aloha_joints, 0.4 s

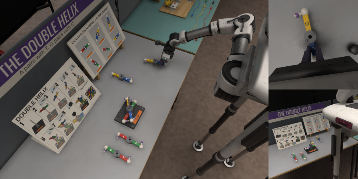R joints 91 104 -116 112 -87 46 7, 638 -283 791, 26 6 -96, 19 -98 -1, 15. Torso joints 623. Base. Camera 386 610 1803, 26 -50 -83, -89 -45 0
[1.584, 1.822, -2.020, 1.957, -1.518, 0.801, 0.119, 0.14, 0.623, 0.000, 0.000, 0.000]

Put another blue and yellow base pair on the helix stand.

[1.582, 1.866, -1.873, 2.027, -1.351, 0.919, -0.243, 0.00, 0.623, 0.000, 0.000, 0.000]
